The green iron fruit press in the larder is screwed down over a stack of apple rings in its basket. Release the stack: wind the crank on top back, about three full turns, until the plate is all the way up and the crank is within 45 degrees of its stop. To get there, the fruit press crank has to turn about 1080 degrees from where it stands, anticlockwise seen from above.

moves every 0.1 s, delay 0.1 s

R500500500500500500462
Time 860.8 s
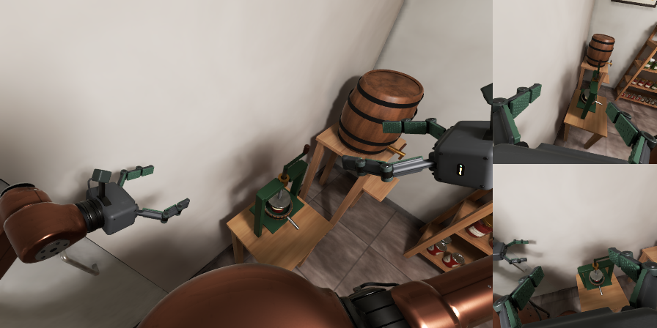C550 R559574327445551565576500565138e648609281 L448620334554547570575511435138e349637252

R500504506499501499500
R501511515497503498500
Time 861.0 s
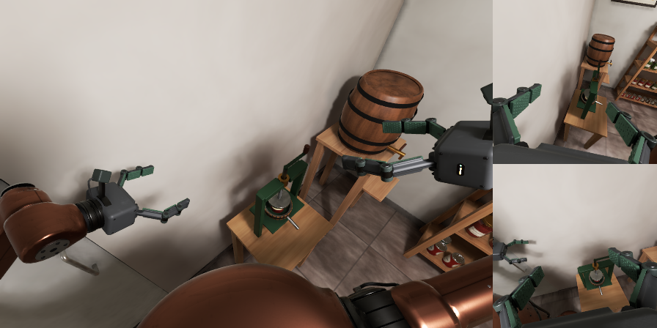C550 R559574327445552565576500565134e648609281 L448620334554547570575511435138e349637252

R502520528493506497500
R503528540491508497500
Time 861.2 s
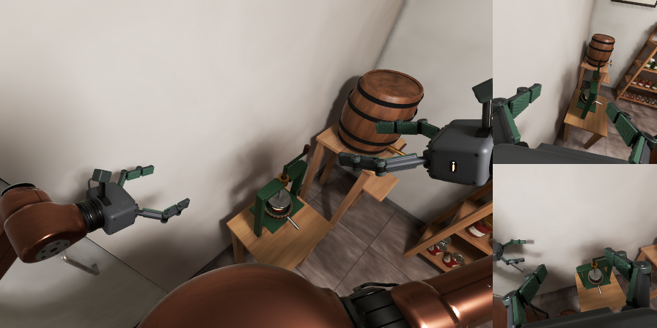C550 R559577331448555565578500562118e648609281 L448620334554547570575511435138e349637252

R503534547489510496500
R504537550489510495500
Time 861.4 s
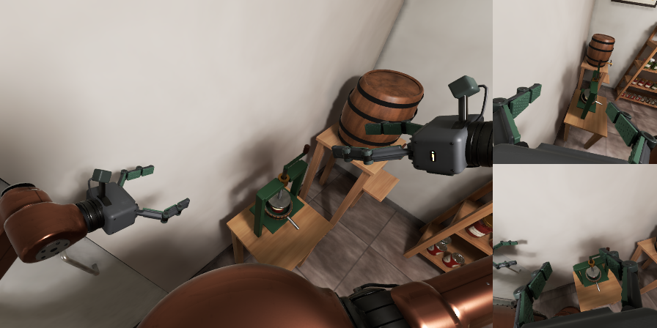C550 R560583339452560564581503558100e648607280 L448620334554547570575511435138e349637252

R504537550489511495500
R504537550489511495500
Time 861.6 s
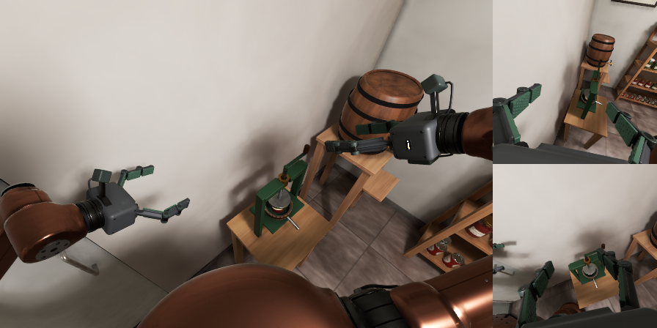C550 R560590348458566562585504553100e647604280 L448620334554547570575511435138e349637252

R503538549489511495500
R503538549489511495500
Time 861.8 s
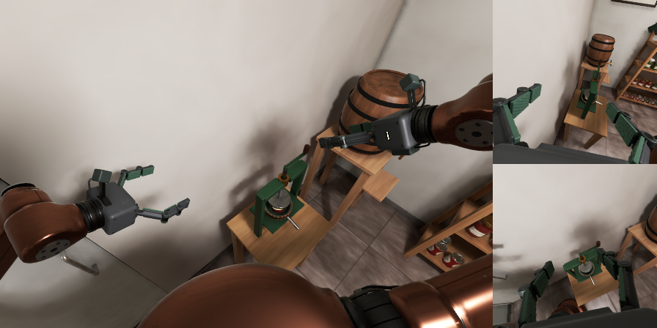C550 R561596357464572560588505546100e646598281 L448620334554547570575511435138e349637252

R503539548489511495500
R504539548489511495500
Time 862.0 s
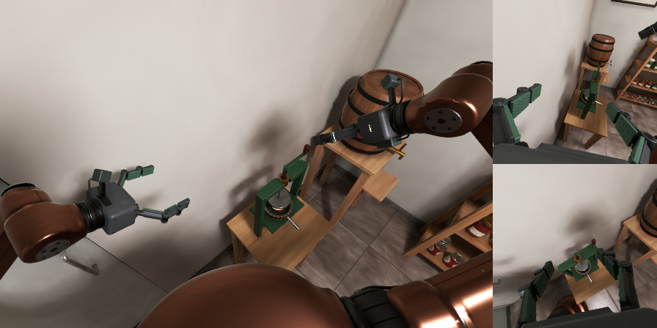C550 R562603366471577556591505540100e644591283 L448620334554547570575511435138e349637252

R503541547489511495500
R503541546490510495500
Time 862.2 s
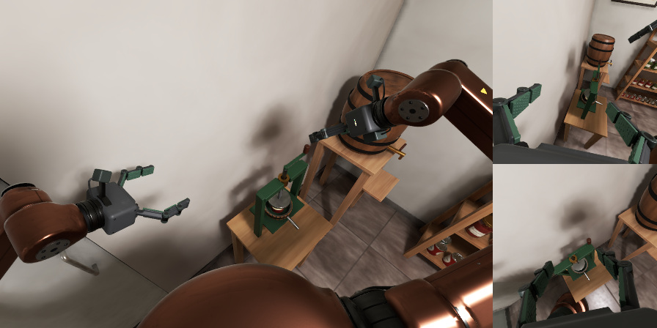C550 R562610374477582552594505534100e640583285 L448620334554547570575511435138e349637252

R502543545490510495500
R502544544490510495500e462459529
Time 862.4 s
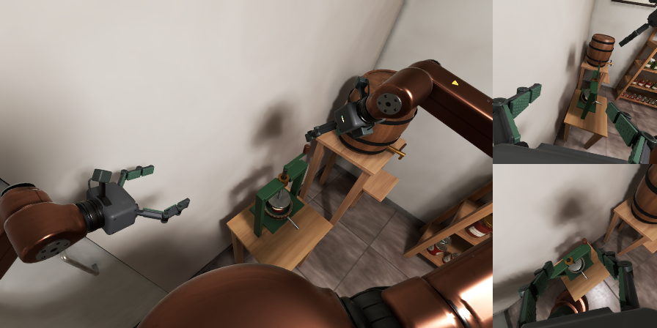C550 R563618382482586548596504528100e635575289 L448620334554547570575511435138e349637252

R502546541489511495500e459466534
R500548538489511495500
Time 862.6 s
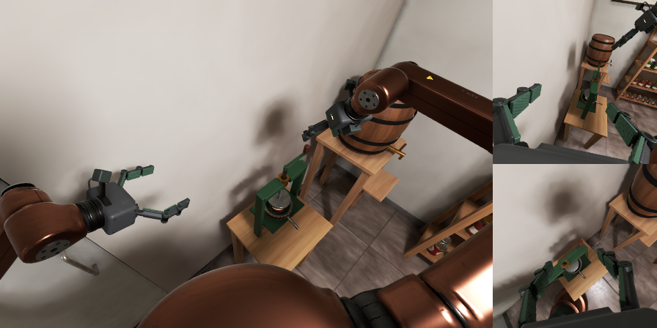C550 R563626389488590542598503521100e627568295 L448620334553547570575511435138e349637252

R500544531491509496500
R499535522494507497500
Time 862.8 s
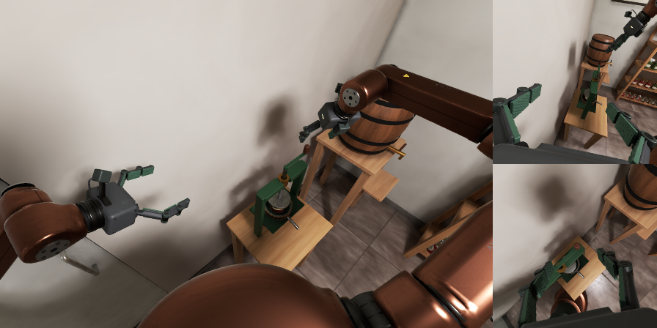C550 R563635395494593537599501515100e619564301 L448620334553547570575511435138e349637252

R499522512497504498500
hold
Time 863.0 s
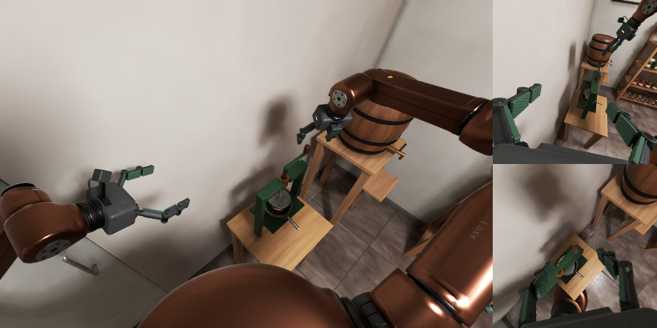C550 R564640398496594534599500512100e615563305 L448620334554547570575511435138e350637252

R500502501500501500500
hold
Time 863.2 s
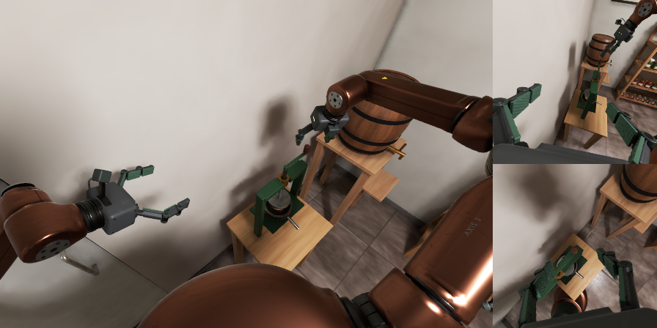C550 R563640399497594534599500511100e615563306 L448620334554547570575511435138e349637252

hold
R499514505500500500460
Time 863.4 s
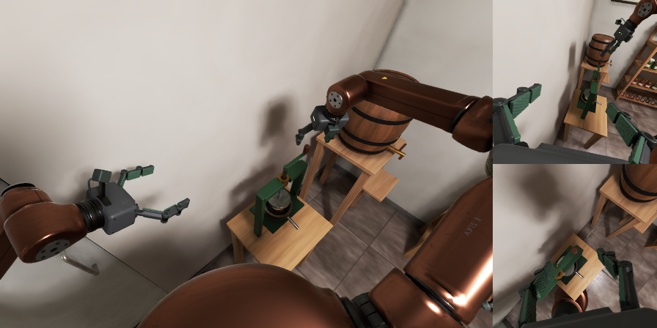C550 R563640399496594534599500511100e615563306 L448620334554547570575511435138e349637252

R499527509500500500460
R499539513500500500460
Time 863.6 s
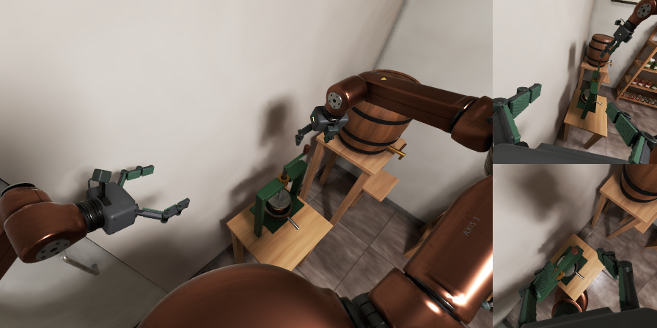C550 R563644400497594534599500511095e613563308 L448620334554547570575511435138e349637252

R498539514500500501460
R498533512501500501460
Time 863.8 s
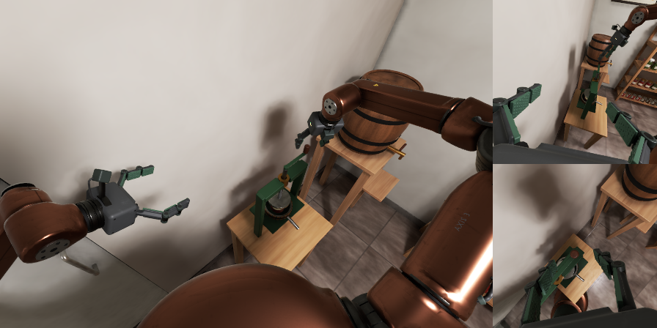C550 R563651403496594533599500511078e611564310 L448620334554547570575511435138e349637252

R499524508501500501460
R500513504501500500467
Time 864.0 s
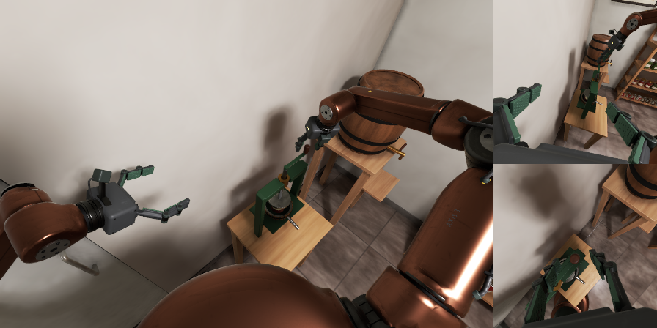C550 R563656404496594534599500511060e610565313 L448620334554547570575511435138e349637252

hold
hold
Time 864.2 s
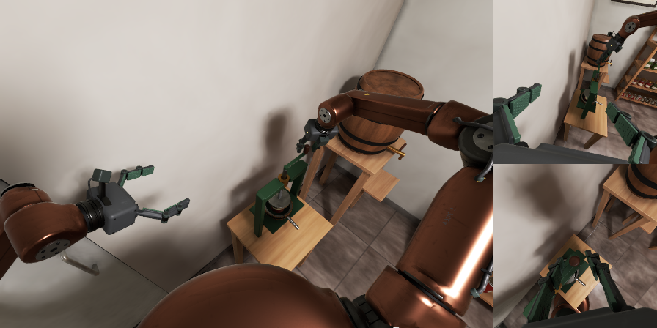C550 R563658405496594534599500511042e609566313 L448620334554547570575511435138e349637252

hold
hold
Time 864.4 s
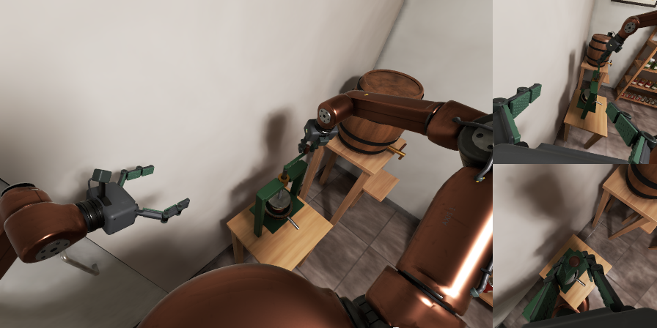C550 R563658405496594534599500511036e609566313 L448620334554547570575511435138e349637252

R499499501500500500479
R498499502
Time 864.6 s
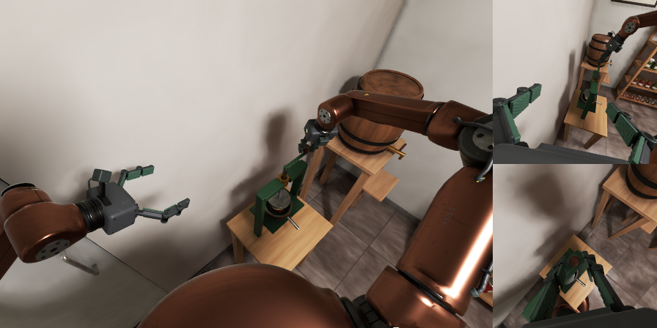C550 R563658405496594534599500511033e609566313 L448620334554547570575511435138e349637252

R497499503
R495500504
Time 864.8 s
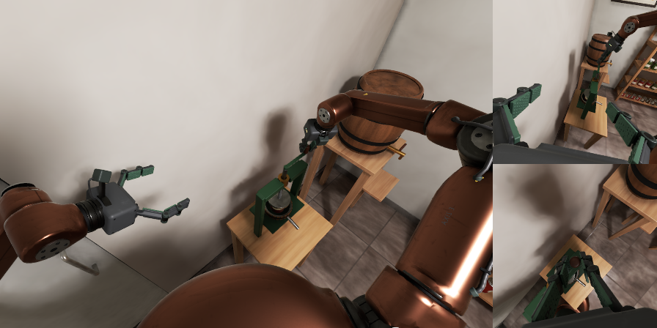C550 R562658406496594534599500511021e609566314 L448620334554547570575511435138e349637252

R487499510e491503509
R478499517501500501500e481503516
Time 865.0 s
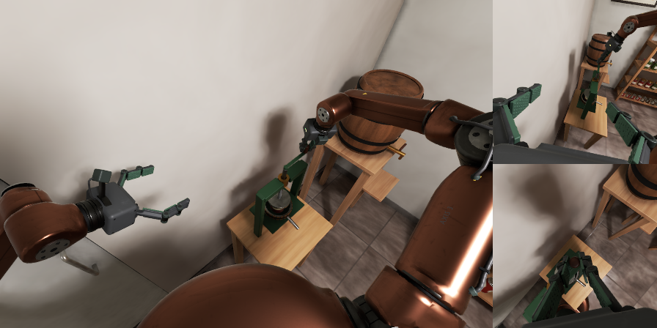C550 R561658407496594534599500511022e607566315 L448620334554547570575511435138e349637252

R467499521501500501492e473501520
R459499520e470503521
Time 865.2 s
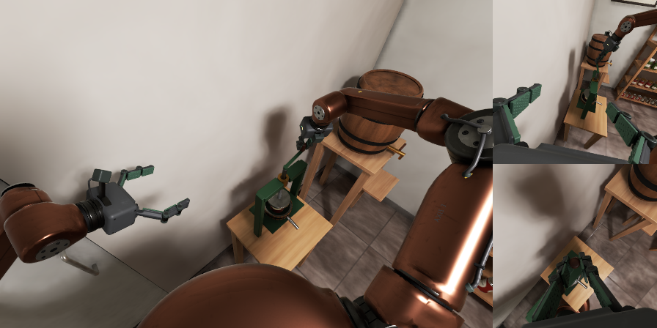C550 R557658411496594534599500512022e603566318 L448620334554547570575511435138e349637252

R454499516e478516524
R457498508e489523520
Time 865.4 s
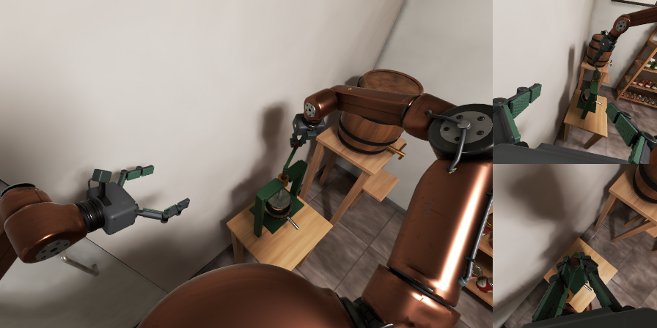C550 R550657414496594535599499512022e598568322 L448620334554547570575511435138e349637252

R470498501e498519512
R486499498501501501500
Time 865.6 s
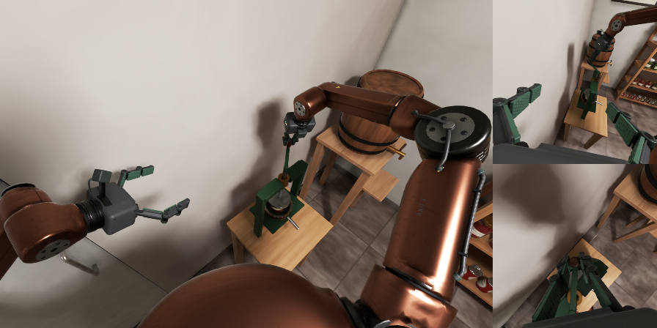C550 R543658415496594535599500512021e597572325 L448621334554547570575511435138e349637251

hold
hold
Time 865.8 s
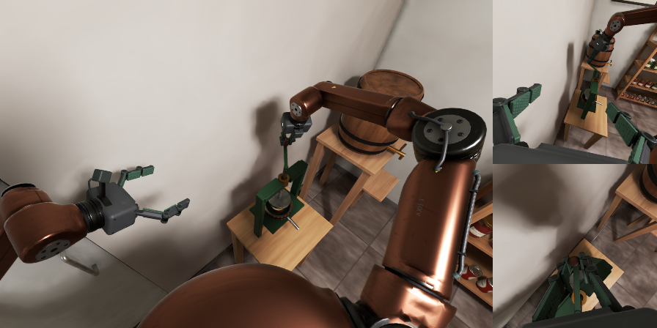C550 R543657415496593536599500512021e598573325 L448621334554547570575511435138e349637251

hold
R489498498502494501500
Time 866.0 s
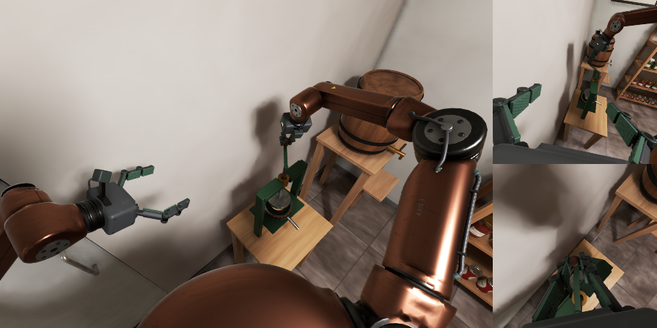C550 R543658415496593536599500512021e598573325 L448621334554547570575511435138e349637251

R480498498504486502504
R469498495506480503500e501496497
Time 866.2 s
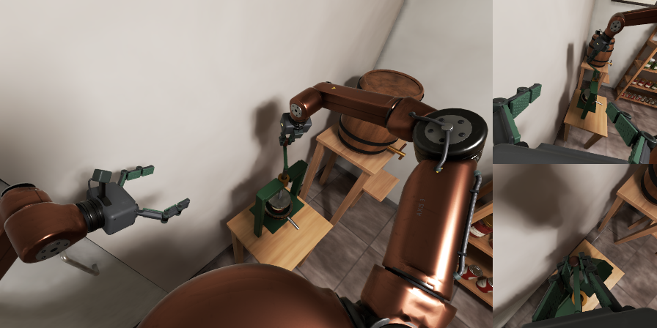C550 R540657415493592538598500518021e598573325 L448621334554547570575511435138e349637251

R463498491507479504500e500493496
R457497483508479504500e499489494
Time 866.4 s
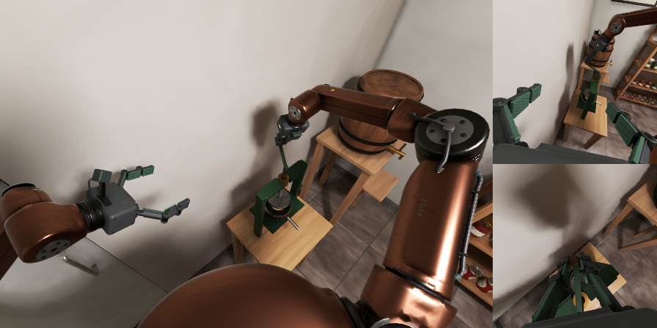C550 R534657414486590541595500531021e598572324 L448620334554547570575511435138e349637252

R455497475508479505500e503491493
R455497464507478505500e509495492
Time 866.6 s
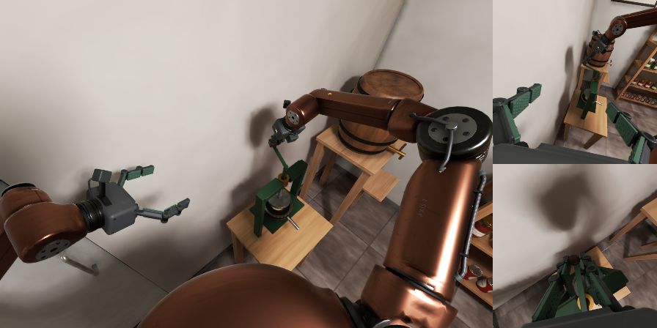C550 R527657411479588543590500543022e598570323 L448620334554547570575511435138e349637251

R459497455506479505500e511494490
R463496448503485503500
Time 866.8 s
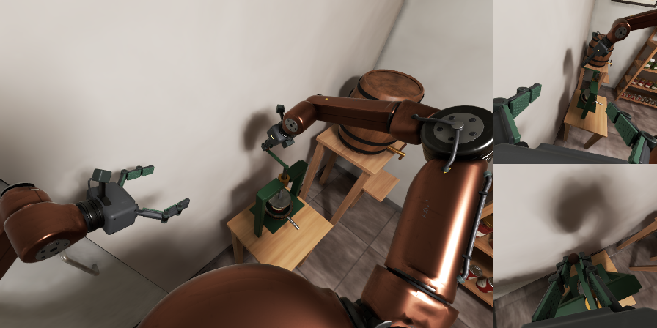C550 R520657404471585544583500555021e600569322 L448620334554547570575511435138e350637251

R468496443
R473495440497498499500
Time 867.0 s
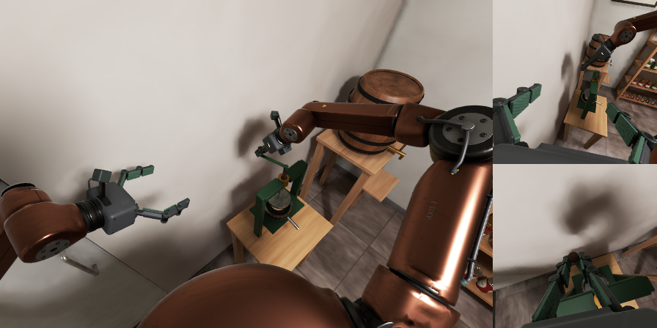C550 R513657395467584543580501560022e600566320 L448620334554547570575511435138e349637251

R480495439497500498500
R490496439496500498500
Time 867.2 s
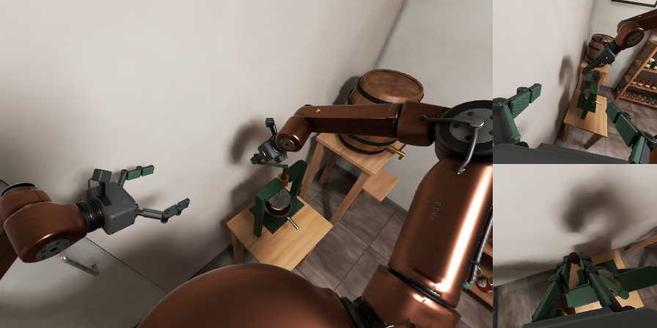C550 R511657385469586541580500560022e598562318 L448620334554547570575511435138e349637252

R501496440496500499500e514488481
R515496443495499499500e530498477
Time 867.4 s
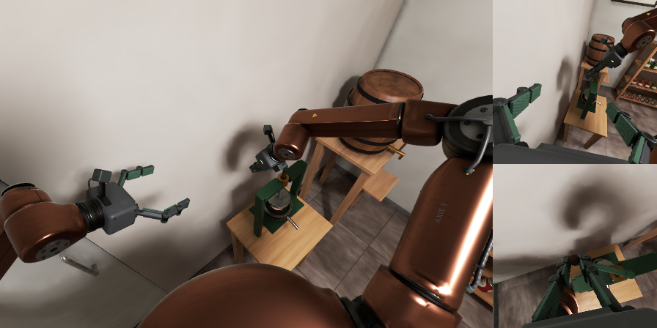C550 R511656375471587540580499560022e599558314 L448620334554547570575511435138e349637251

R526496447494499499500e541507474
R537496455494499498500e549515471
